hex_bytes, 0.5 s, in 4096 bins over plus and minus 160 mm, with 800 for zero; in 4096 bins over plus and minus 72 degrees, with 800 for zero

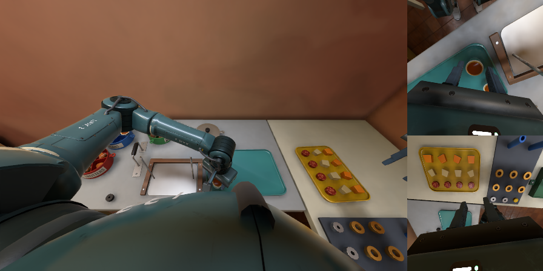R 517 326 169, 0 100 0, 30 0 -95, 37. L 51 509 212, 0 100 0, -74 0 68, 51. Base. Head 16 49. Camera 562, 0 75 66, 100 0 0

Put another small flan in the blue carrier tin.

800800800800800800A9C8027F989F8067FC7F79B8800800800800800
